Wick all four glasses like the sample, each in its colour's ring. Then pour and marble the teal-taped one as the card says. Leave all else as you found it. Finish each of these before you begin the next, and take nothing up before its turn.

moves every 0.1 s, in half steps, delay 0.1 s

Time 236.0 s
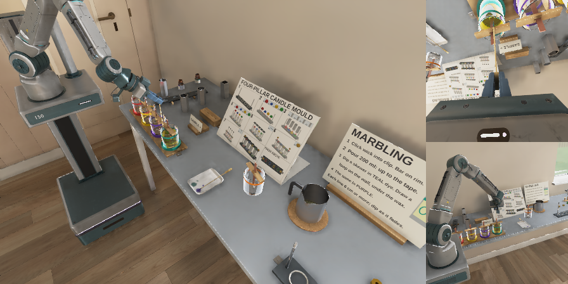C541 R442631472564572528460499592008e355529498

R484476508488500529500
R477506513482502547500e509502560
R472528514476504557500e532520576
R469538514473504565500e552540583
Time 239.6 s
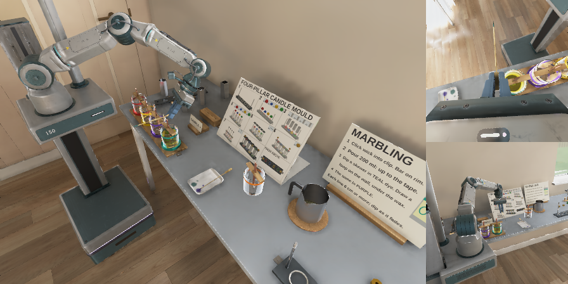C541 R455647457442577473458500591008e415573501

B572502524
B571501522
B569501522
B565501522
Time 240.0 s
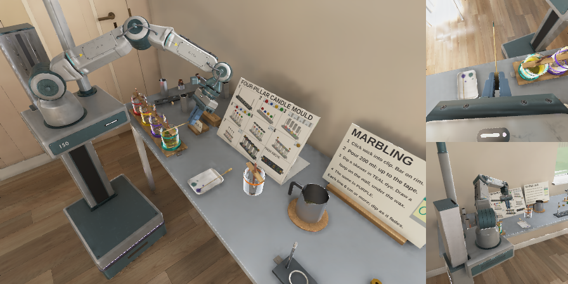C541 R478647445444577469452500588008e434573486

B560501522
B554501519
R498498499 B547501516
B539501513
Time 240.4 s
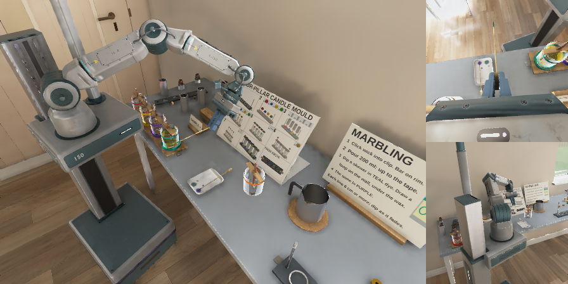C541 R497647437446577466447500585008e450573476

B531501510
B522501507
B512500503
hold
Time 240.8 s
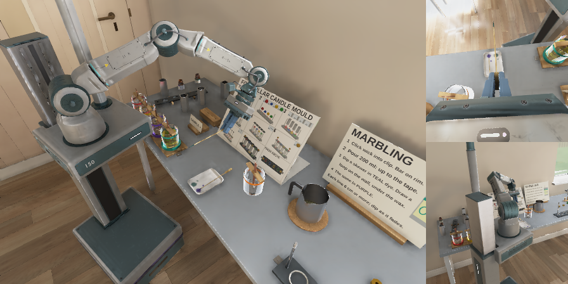C541 R506647433447576464444500583008e456573472

hold
hold
hold
hold
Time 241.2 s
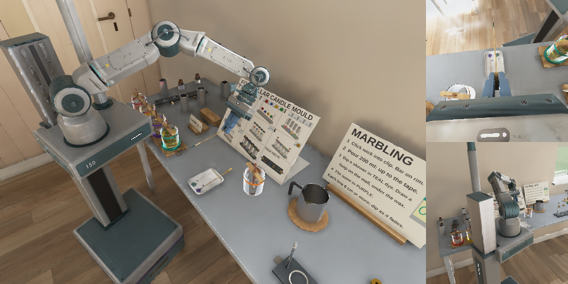C541 R506647433447577464444500583008e457573472

hold
R499522494
R499550489
R499580489
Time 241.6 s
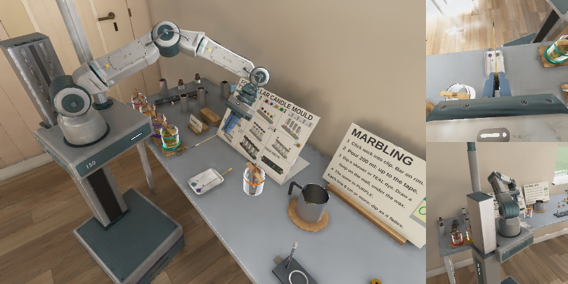C541 R506650432447576464444500583008e458576471

R500598490
R499608492e521568496
R499606494501502498500e515568497
R500590497
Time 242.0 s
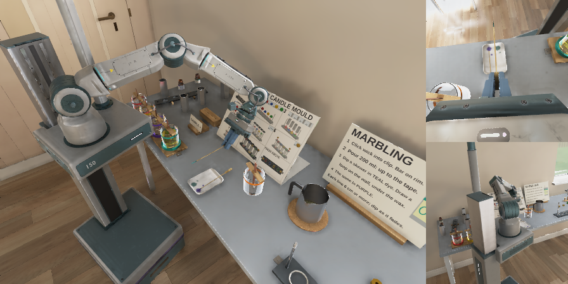C541 R506670430446576464445500583008e462589470

R501568498
R500544500
R498526499
R498512499
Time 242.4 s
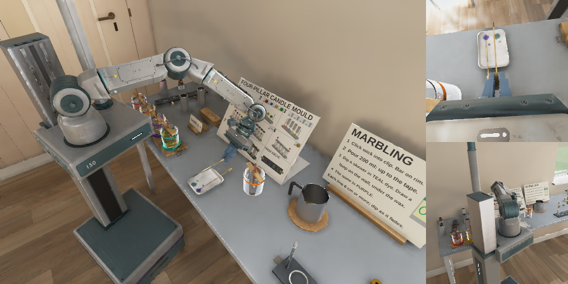C541 R506683430446577465445500584008e464596469

hold
hold
R500498500
hold
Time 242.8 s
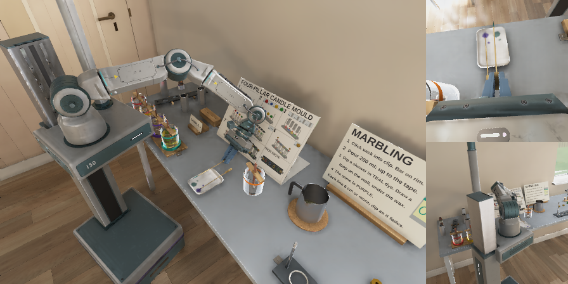C541 R506684430447577465445500584008e464596469

hold
Re502494494
R500500500e507480478
Re511472466
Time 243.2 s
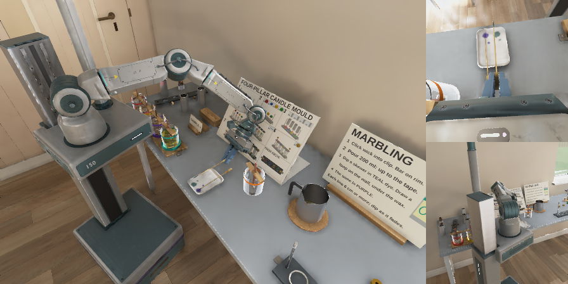C541 R506684430446577465445500584008e464594467

Re512470459
Re512472456
Re512478456
R500500500e510480455
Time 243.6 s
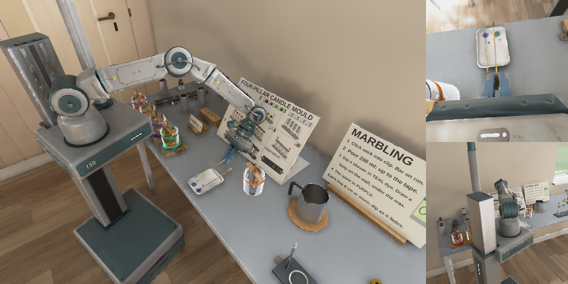C541 R506684430446577465445500584008e466588458

Re511484453
Re510486452
Re508488451
Re506492459
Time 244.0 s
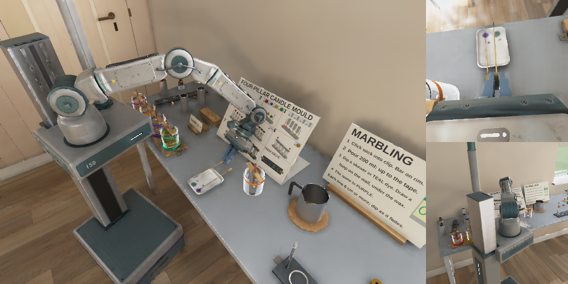C541 R506684430446577465445500584008e468585448

hold
hold
R499504502
R493520502
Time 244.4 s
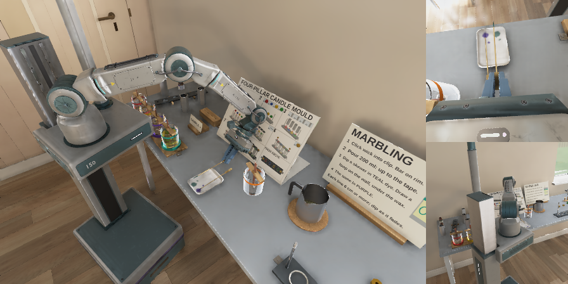C541 R506684430446577465445500584008e469585445

R488538506
R487544507
R492538507
R496530502500500500500
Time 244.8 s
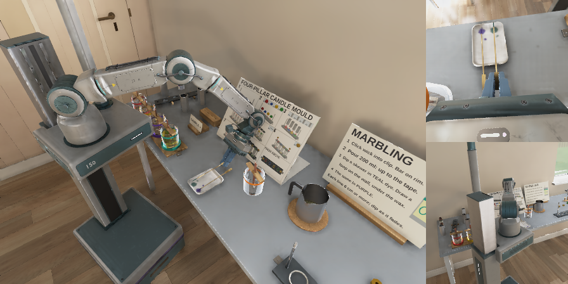C541 R504691432446577465445500584008e469590446

R499522502
hold
R500502500
hold
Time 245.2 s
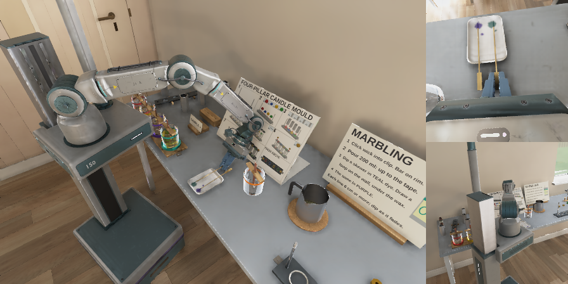C541 R504695432446576464445500584008e470592446

hold
R500502500500500500510
R500502500500500500509
hold
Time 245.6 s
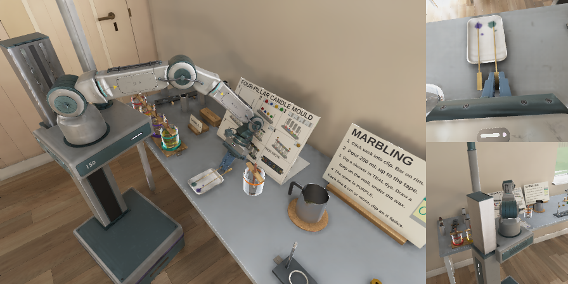C541 R504695432446576464445500584018e470593447

hold
R500486500
R504466501
R508448503
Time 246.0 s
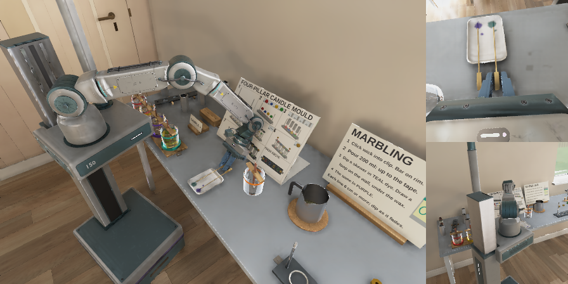C541 R504694432446576464445500584017e470590446

R506438505
R507444501500498500500
R510462490
R514486478500496500500
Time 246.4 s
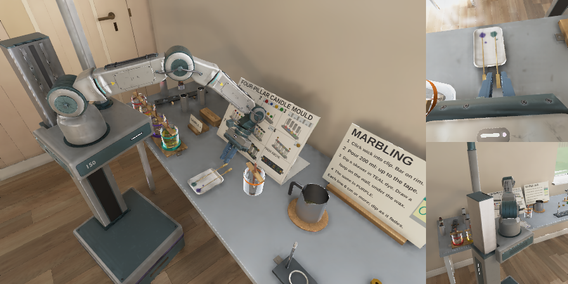C541 R506682432447576464444500583017e468583446

R522506469500494500500
R520518470500494500500
R514518478
R509512489
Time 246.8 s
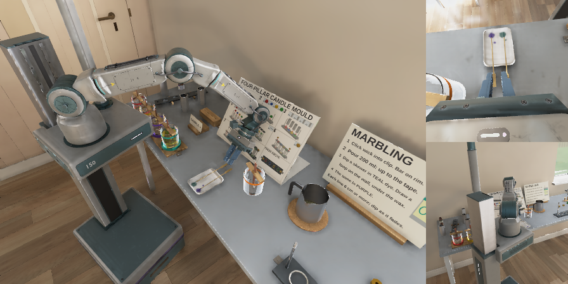C541 R510683427448576462442500581017e470587444

hold
hold
hold
hold
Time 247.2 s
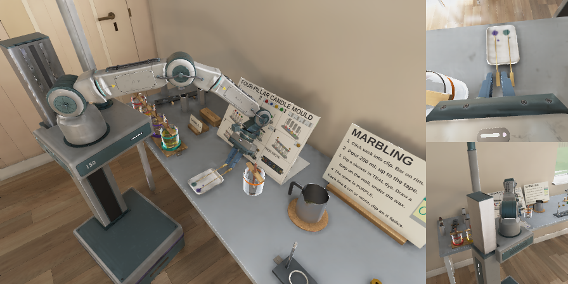C541 R510684426448576462441500581017e470588443

hold
hold
R498500499
hold
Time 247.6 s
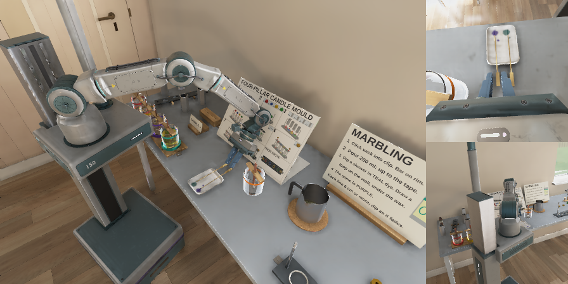C541 R510684426448577462441500581017e470588443

hold
hold
R494516495
R488534493
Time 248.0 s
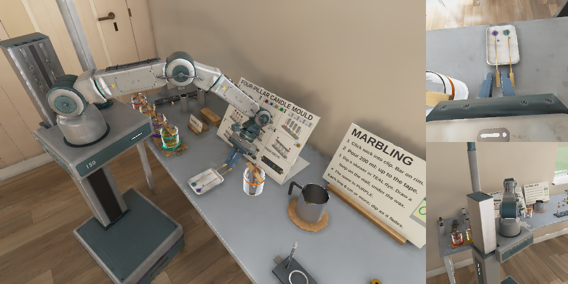C541 R510685426448577462441500581017e470589443

R488544493
R494540495
R495532496
R498520499
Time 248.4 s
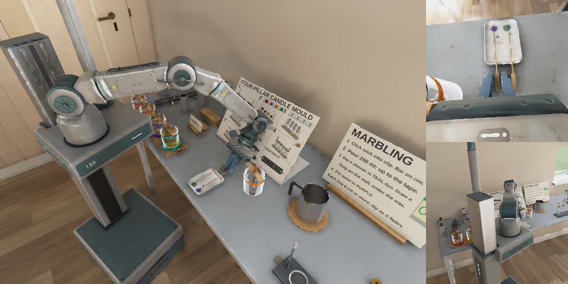C541 R508693424448576462441500581017e471594443

R500510500
hold
hold
hold
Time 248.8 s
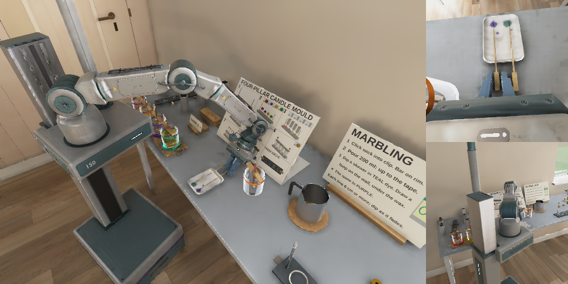C541 R508695424448576462442500581017e471595443

R500500500500498500483
hold
hold
hold
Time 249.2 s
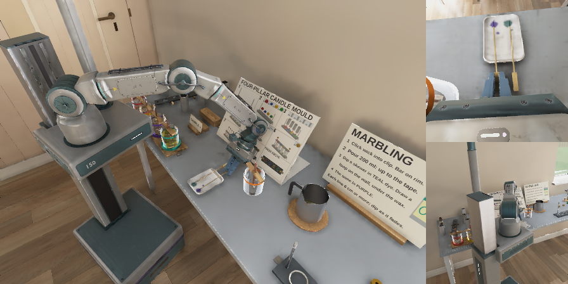C541 R508695424448576462441500581008e471595443

R500484500
R500460500
R499440502501502498500
R499432504504502498500
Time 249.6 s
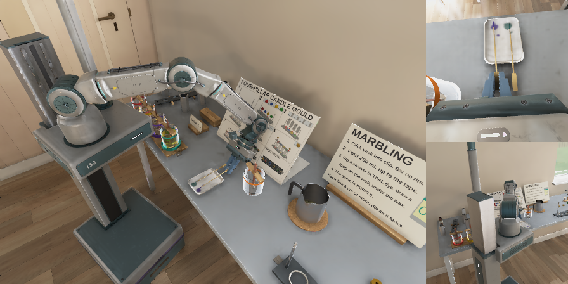C541 R508690424448577462441500581008e470588443

R506430525506504492500
R513430555512506484500
R521430584517508475500
R526430601521510466500
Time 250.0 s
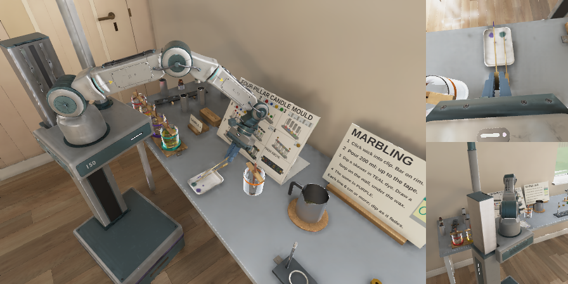C541 R510675432454583469444500583008e466573444

R528434610525512461500
R529436616525512458500
R532438616525512458500
R533436617524512456500
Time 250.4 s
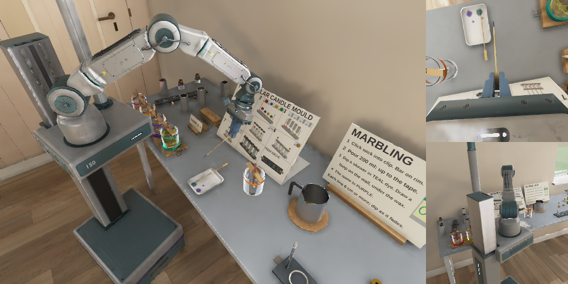C541 R515663452474595485450500586008e459558447

R533436614523514457500
R531436613519512459500
R527442602516510467500
R521450584512506474500
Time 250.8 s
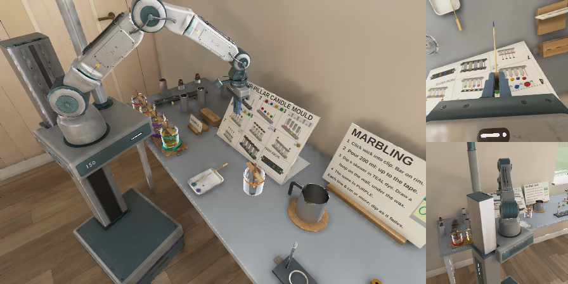C541 R522648479507600503459500591008e447543453

R517462559509504482500
R512476537506504489500
R507488518502502494500
hold
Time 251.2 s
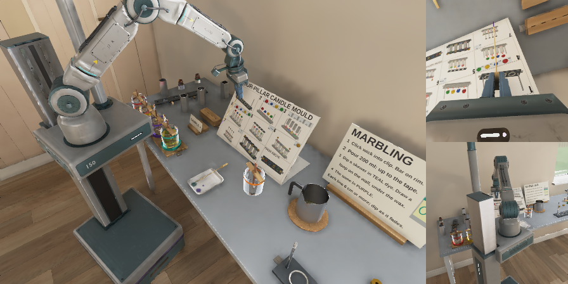C541 R525641491518598508462499593008e444541456

hold
hold
R500500500
R499500502 B498500500
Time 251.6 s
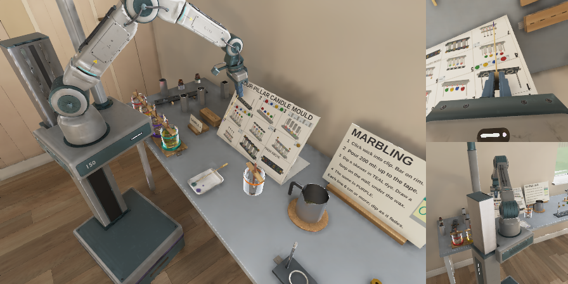C541 R525641491519598508462500592008e443541456

B492500500
B483500501
B473500503
B464500504
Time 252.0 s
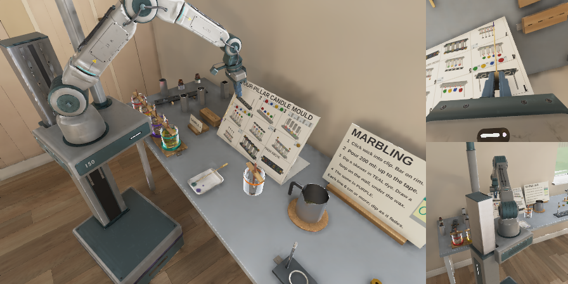C541 R522641494519598508462500592008e439541460

B456500505
B449500506
B443500507
B438499507
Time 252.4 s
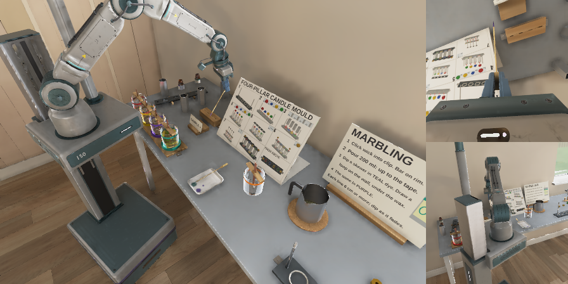C541 R506641509519598508460500592008e422541474

B433499507
B430499507
B428500506
B428500507
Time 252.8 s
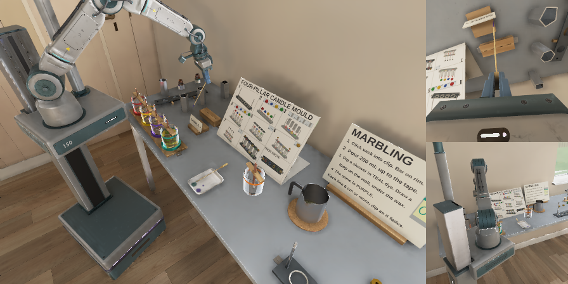C541 R482641530518598509458500591008e399541494

B428500507
B430499509
B433499508
B437499507
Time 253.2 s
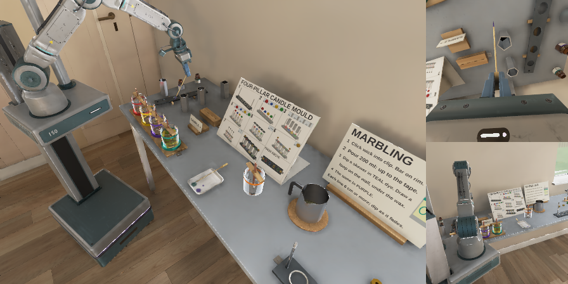C541 R457641551518598509456500590008e375541513

B443500504
B449500504
B456500504
B464500504
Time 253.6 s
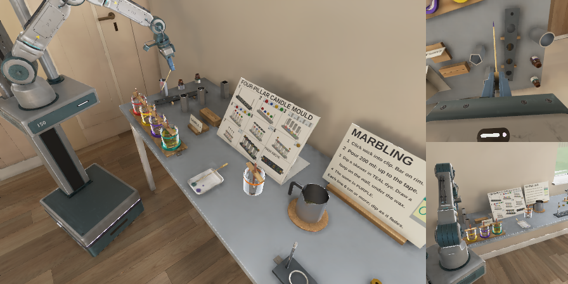C541 R437641567518598509455500589008e356541527

B473500503
B482500502
B491500501
hold
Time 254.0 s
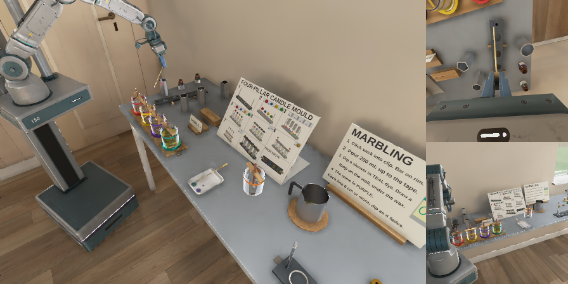C541 R428641574518598509454500589008e349541532

hold
hold
hold
R502472507502502494500
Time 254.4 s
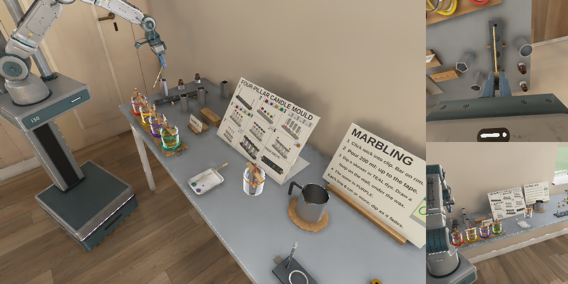C541 R428641574518598509454500589008e349541532

R505448519507504488500
R510440549510506477500
R516454581513508470500
R523476611515510464500
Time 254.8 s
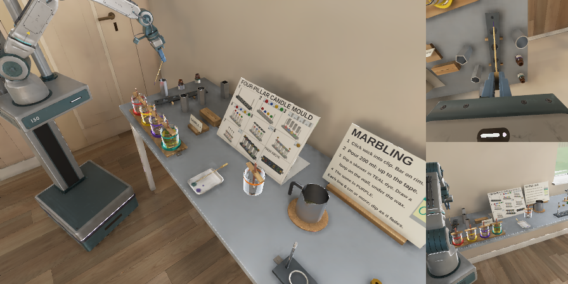C541 R429632581529595514457500590008e343537535

R525496621516512459500
R519514609514510465500
R513528584511508473500
R510528549506504482500
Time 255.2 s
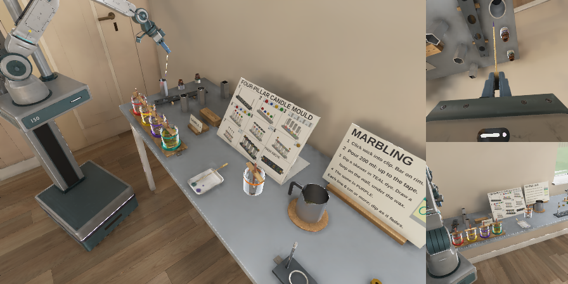C541 R433632604552583520464500593008e337542552

R505524519503502490500
R502512504
hold
hold
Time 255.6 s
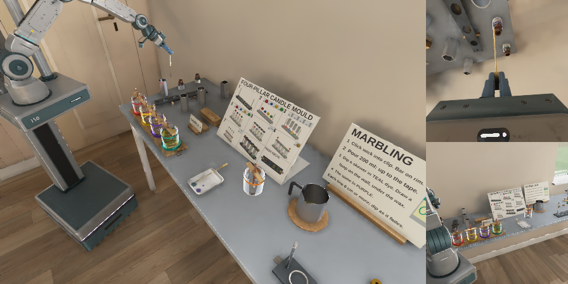C541 R434636608558579521466500594008e336545556

hold
R519506512503500492500
R536514525505500486500
R541528529505500484500
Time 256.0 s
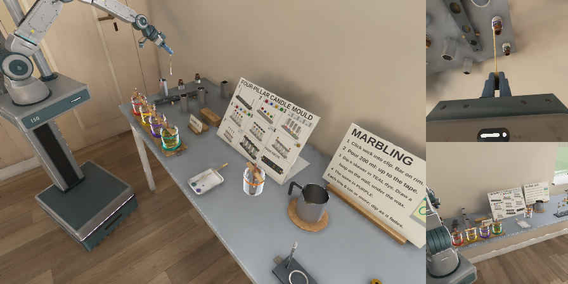C541 R437637610561576522466500594008e337549559

R536532525504500485500
R522540514503498490500
R509550505
R500554500
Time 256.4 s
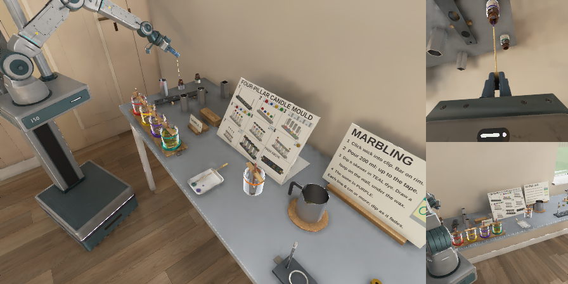C541 R443644614567571524466500594008e339558564

R498552499
R498540499
R500526500
R498512499
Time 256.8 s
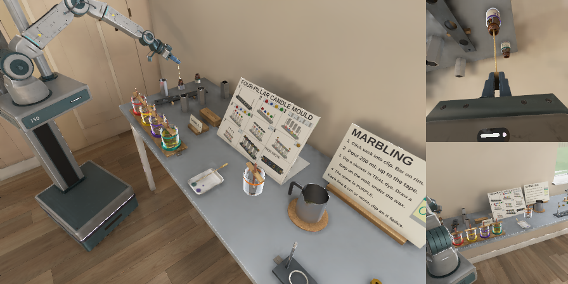C541 R443654614567570524466500594008e340563567

R498504499
hold
hold
R500474500
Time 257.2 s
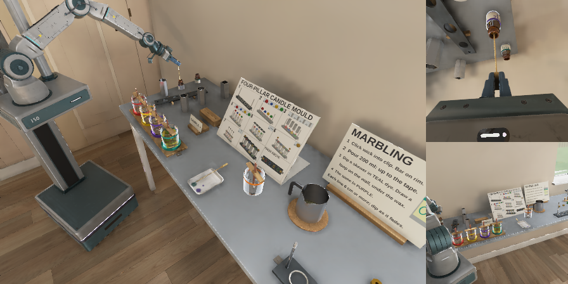C541 R443655614567570524466500594008e340563567

R500446500
R500424497
R500420497
R500412500
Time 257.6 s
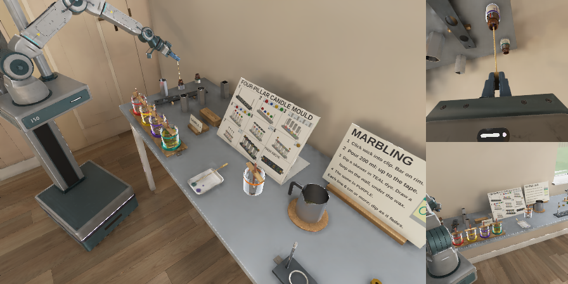C541 R443644614567570524466500594008e338555563

R500402500499498502500
R501390496500496503500
R503382487500494503500
R506384472499492502500
